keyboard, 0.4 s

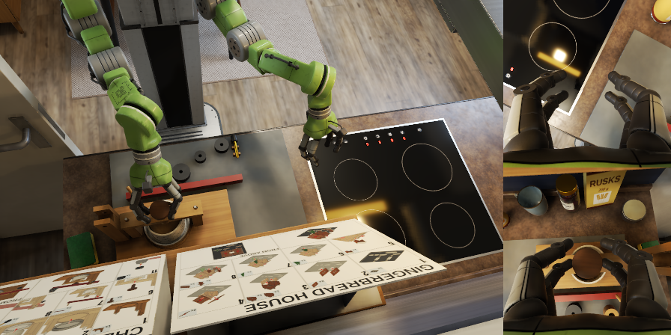R -153 841 235, 10 79 -60, -98 -1 -18, 39, tips 19 -27 146, 18 27 147, -18 30 147, -18 -30 147. L 291 908 449, 26 90 -35, -80 0 -60, 61, tips 18 39 147, 18 -38 147, -18 -39 147, -18 38 147. Base. Camera 1057, 8 91 40, 100 -9 0

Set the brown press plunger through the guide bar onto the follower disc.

R> f8 middle 0 -1 0 ring 0 2 -1 L> x1
